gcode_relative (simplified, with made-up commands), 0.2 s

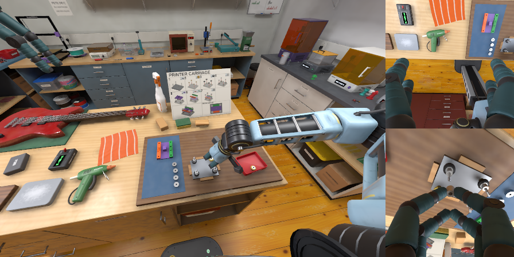R 403 -151 973, 27 12 -96, -42 91 0, 6, tips 18 -10 131, 19 12 131, -19 7 128, -19 -5 128. L 476 303 1351, 0 0 -100, 0 -100 0, 112, tips 19 66 131, 19 -66 131, -19 -66 131, -19 66 131. Base. Head -10 45. Camera 134 -14 1448, 69 -12 -71, -17 -98 0

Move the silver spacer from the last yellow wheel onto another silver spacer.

T1 G91 G1 X-0.9 Y-0.8 Z-2.2 A0.0 B0.0 C0.0 S0.0
T1 M100 (thumb) 0.0 1.7 -0.6
T1 M100 (index) 0.0 -1.9 -0.9
T1 M100 (middle) 0.0 -1.7 -0.8
T1 M100 (ring) 0.0 2.1 -1.1
